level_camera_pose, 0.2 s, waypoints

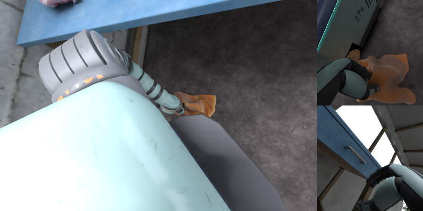R 410 417 -96, 39 52 76, 45 -83 33, 40, tips 12 13 104, 18 66 105, 4 66 105. L -266 833 144, -18 78 60, -28 -63 73, 1, tips 15 -34 103, 18 -49 106, 6 -47 105. Base. Head 57 63. Camera 1019, -43 89 15, 90 43 0
R603604226539552576545417533040t500500500i500500500m500500500 L434708286482578560472437573001t500500500i500500500m500500500 B500500500 E500500

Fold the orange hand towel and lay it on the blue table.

R603604226539552576545418534040 L434703286484578561475437574000t504464477i497528484m498513493 B501500500 E495497
